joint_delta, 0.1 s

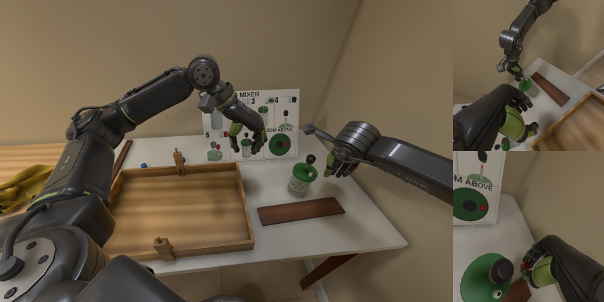R joints 91 24 -90 90 -126 86 -97, 583 -86 116, 0 0 -100, 96 -28 0, 9, tips 16 33 124, 21 59 125, 4 55 126, -13 51 122, -27 53 109. L joints 86 55 -61 110 102 -78 -8, 436 159 226, -1 0 -100, -42 91 1, 32, tips 15 -23 124, 21 -70 125, 4 -70 125, -12 -71 122, -28 -73 109. Torso joints 349. Base. Head 28 41. Camera 98 41 526, 67 35 -66, 47 -88 0

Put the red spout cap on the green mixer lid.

R523467510483518583578491t500510497i500494498m500496498r500500500l500501500 L500500500500500500500501t500500500m500500500l500500500 B500500500 E499500
